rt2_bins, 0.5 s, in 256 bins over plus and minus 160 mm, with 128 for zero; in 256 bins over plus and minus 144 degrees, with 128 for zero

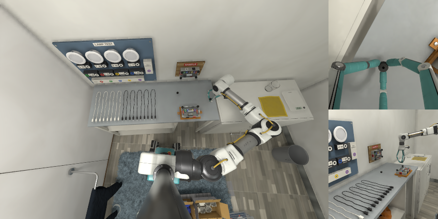R 607 -371 55, 0 0 -100, -18 98 0, 16, tips 0 -14 199, 12 7 199, -14 8 199. Base. Camera 107 3 1043, 34 4 -94, 10 -99 0

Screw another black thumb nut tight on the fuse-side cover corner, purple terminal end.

0 75 162 138 128 128 175 253 128 128 128 128 128 128 128 128 128 128 128 128
